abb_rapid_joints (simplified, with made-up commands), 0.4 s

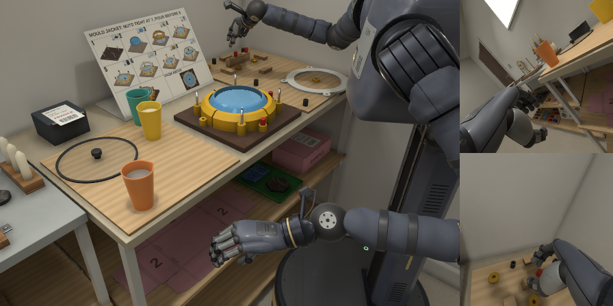R joints 6 57 7 99 14 -79 86, 520 -621 925, 41 -10 -91, 18 -97 19, 26, tips 15 26 124, 24 68 125, 7 67 125, -10 41 66, -22 39 60. L joints -45 31 10 128 -19 -24 53, 374 354 780, 50 7 -87, -86 -11 -50, 44, tips 15 -18 124, 21 -76 125, 4 -77 125, -12 -77 121, -27 -78 109. Torso joints 667. Base. Camera 291 866 1396, 13 -82 -56, -99 -15 -1
T_ROB_R: MoveAbsJ [6.3,57.5,7.5,98.7,14.2,-79.0,86.1], v10, fine, tool0;
T_ROB_R: g_MoveTo 26.4;
T_ROB_R: Set_thumb [14.9,26.1,124.2];
T_ROB_R: Set_index [24.0,67.6,125.4];
T_ROB_R: Set_middle [6.6,67.3,125.2];
T_ROB_R: Set_ring [-9.6,40.6,65.6];
T_ROB_R: Set_little [-21.7,39.5,59.6];
T_ROB_L: MoveAbsJ [-44.9,30.8,9.6,128.0,-19.2,-24.3,52.9], v10, fine, tool0;
T_ROB_L: g_MoveTo 43.6;
T_ROB_L: Set_thumb [14.7,-18.0,124.0];
T_ROB_L: Set_index [20.7,-76.4,125.3];
T_ROB_L: Set_middle [3.7,-76.7,124.9];
T_ROB_L: Set_ring [-12.3,-76.8,121.4];
T_ROB_L: Set_little [-27.3,-78.4,109.5];
Set_torso [666.6];
Set_base [0.0,0.0,0.0];

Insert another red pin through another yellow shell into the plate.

T_ROB_R: MoveAbsJ [11.7,63.8,3.5,89.1,28.6,-77.1,66.7], v100, fine, tool0;
T_ROB_R: g_MoveTo 26.0;
T_ROB_R: Set_thumb [15.0,26.8,124.3];
T_ROB_R: Set_middle [6.6,67.4,125.2];
T_ROB_R: Set_ring [-9.6,40.7,65.3];
T_ROB_R: Set_little [-21.5,39.5,59.7];
T_ROB_L: g_MoveTo 43.8;
T_ROB_L: Set_thumb [14.8,-17.7,124.0];
T_ROB_L: Set_index [20.7,-76.5,125.3];
T_ROB_L: Set_ring [-12.3,-76.9,121.4];
T_ROB_L: Set_little [-27.3,-78.5,109.4];
Set_base [0.1,0.0,0.0];
